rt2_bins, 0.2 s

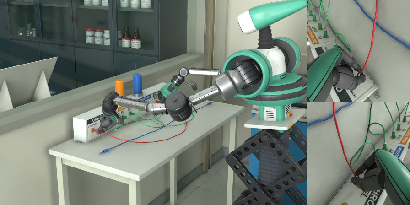R 694 -205 833, 64 -27 -72, 0 94 -35, 0, tips 18 38 125, 16 55 126, 7 43 72, -10 40 63, -21 39 57. L 695 353 831, 63 26 -73, 0 94 34, 0, tips 17 -38 124, 17 -54 125, 6 -44 72, -10 -40 64, -21 -39 57. Base. Camera -614 1866 1574, 53 -80 -29, -83 -55 0

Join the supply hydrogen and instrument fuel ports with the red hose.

0 133 128 128 128 128 128 255 128 128 128 128 128 128 128 128 126 128 128 126 128 128 127 133 128 127 128 128 128 255 128 129 128 128 129 128 128 128 126 128 128 126 128 127 126 128 128 128
